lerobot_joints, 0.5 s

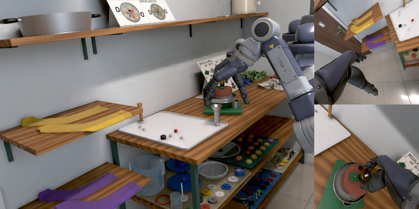R joints 88 72 -72 91 64 -72 12, 467 -504 189, -1 0 -100, 97 -25 -1, 39, tips 15 20 125, 24 73 126, 6 73 125, -10 41 62, -21 38 57. L joints -93 -67 145 127 82 -114 20, 322 351 308, 0 0 -100, -100 0 0, 96, tips 15 12 123, 21 -106 124, 4 -106 125, -13 -107 122, -28 -104 102. Torso joints 580. Base. Camera 198 1249 567, 36 -89 -27, -93 -35 -9
{"right_j1.pos": 88.4, "right_j2.pos": 72.2, "right_j3.pos": -72.1, "right_j4.pos": 91.0, "right_j5.pos": 64.4, "right_j6.pos": -71.6, "right_j7.pos": 11.8, "right_grip.pos": 40, "right_thumb_x.pos": 14.5, "right_thumb_y.pos": 19.8, "right_thumb_z.pos": 124.7, "right_index_x.pos": 24.1, "right_index_y.pos": 73.5, "right_index_z.pos": 125.9, "right_middle_x.pos": 6.0, "right_middle_y.pos": 73.2, "right_middle_z.pos": 125.0, "right_ring_x.pos": -9.8, "right_ring_y.pos": 40.8, "right_ring_z.pos": 62.3, "right_little_x.pos": -21.1, "right_little_y.pos": 38.4, "right_little_z.pos": 56.9, "left_j1.pos": -92.7, "left_j2.pos": -66.8, "left_j3.pos": 144.8, "left_j4.pos": 126.9, "left_j5.pos": 82.2, "left_j6.pos": -113.6, "left_j7.pos": 20.4, "left_grip.pos": 100, "left_thumb_x.pos": 15.0, "left_thumb_y.pos": 12.0, "left_thumb_z.pos": 123.1, "left_index_x.pos": 21.1, "left_index_y.pos": -105.7, "left_index_z.pos": 124.2, "left_middle_x.pos": 4.0, "left_middle_y.pos": -106.2, "left_middle_z.pos": 125.3, "left_ring_x.pos": -12.6, "left_ring_y.pos": -106.9, "left_ring_z.pos": 121.5, "left_little_x.pos": -28.2, "left_little_y.pos": -104.4, "left_little_z.pos": 102.2, "t1.pos": 580.0, "forward.pos": 0.0, "left.pos": 0.0, "turn_left.pos": 0.0}

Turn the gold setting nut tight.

{"right_j1.pos": 79.1, "right_j2.pos": 75.2, "right_j3.pos": -65.5, "right_j4.pos": 62.9, "right_j5.pos": 97.7, "right_j6.pos": -86.0, "right_j7.pos": -59.6, "right_grip.pos": 41, "right_thumb_x.pos": 14.6, "right_thumb_y.pos": 20.1, "right_thumb_z.pos": 124.7, "right_index_x.pos": 24.1, "right_index_y.pos": 73.6, "right_index_z.pos": 125.9, "right_middle_x.pos": 6.0, "right_middle_y.pos": 73.3, "right_middle_z.pos": 124.9, "right_ring_x.pos": -9.8, "right_ring_y.pos": 41.0, "right_ring_z.pos": 65.3, "right_little_x.pos": -21.1, "right_little_y.pos": 38.7, "right_little_z.pos": 59.3, "left_j1.pos": -92.6, "left_j2.pos": -66.5, "left_j3.pos": 144.6, "left_j4.pos": 127.1, "left_j5.pos": 82.0, "left_j6.pos": -113.5, "left_j7.pos": 20.2, "left_grip.pos": 100, "left_thumb_x.pos": 15.0, "left_thumb_y.pos": 12.0, "left_thumb_z.pos": 123.1, "left_index_x.pos": 21.1, "left_index_y.pos": -105.7, "left_index_z.pos": 124.2, "left_middle_x.pos": 4.0, "left_middle_y.pos": -106.2, "left_middle_z.pos": 125.3, "left_ring_x.pos": -12.6, "left_ring_y.pos": -106.9, "left_ring_z.pos": 121.5, "left_little_x.pos": -28.2, "left_little_y.pos": -104.4, "left_little_z.pos": 102.2, "t1.pos": 581.2, "forward.pos": 0.0, "left.pos": 0.0, "turn_left.pos": 0.0}
